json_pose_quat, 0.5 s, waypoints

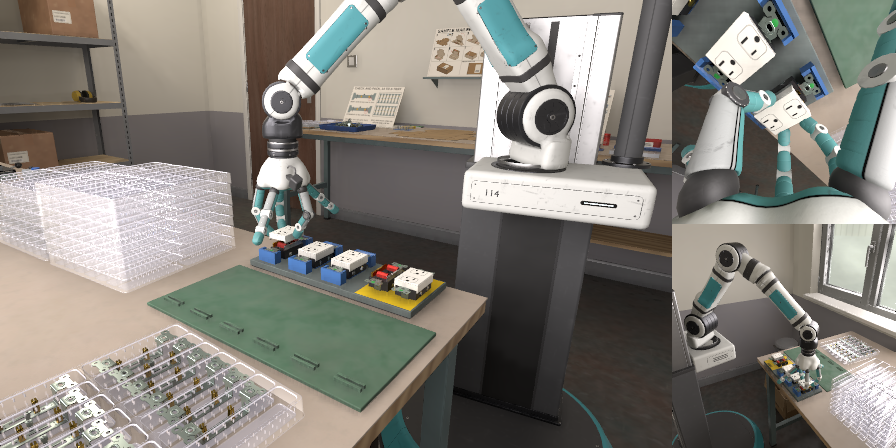R 345 -420 816, 0 0 -100, -15 -99 0, 43, tips 0 -29 146, 118 -38 124, 16 25 148, -18 25 147, -119 -38 123. Base. Camera 1071 61 1103, -85 -43 -30, -45 89 0
{"arm": {"position": [0.345, -0.420, 0.816], "rotation": [0.000, 0.997, -0.073, -0.002], "gripper": 0.043, "thumb": [0.000, -0.029, 0.146], "index": [0.118, -0.038, 0.124], "middle": [0.016, 0.025, 0.148], "ring": [-0.018, 0.025, 0.147], "little": [-0.119, -0.038, 0.123]}, "base": [0.000, 0.000, 0.000]}

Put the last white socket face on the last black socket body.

{"arm": {"position": [0.346, -0.418, 0.803], "rotation": [0.020, 0.997, -0.069, 0.002], "gripper": 0.028, "thumb": [0.000, -0.020, 0.142], "index": [0.119, -0.039, 0.123], "middle": [0.012, 0.018, 0.145], "ring": [-0.013, 0.017, 0.144], "little": [-0.120, -0.038, 0.122]}}
